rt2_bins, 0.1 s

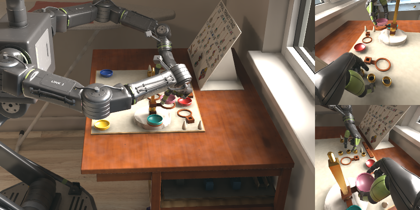R 556 9 105, -41 24 -88, 50 86 1, 35, tips 15 13 124, 15 80 125, 6 45 63, -10 43 56, -22 42 51. L 508 250 41, -34 -33 -88, -71 71 0, 23, tips 15 -21 124, 15 -74 125, 6 -44 74, -10 -40 66, -21 -39 60. Base. Camera 608 -1557 982, -5 86 -50, 100 7 2

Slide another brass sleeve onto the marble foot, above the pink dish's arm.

0 128 128 124 128 128 128 203 128 128 128 128 129 129 128 128 128 128 128 128 128 128 128 127 128 125 128 128 128 202 129 124 128 128 130 128 128 128 128 128 128 128 128 128 128 128 128 128
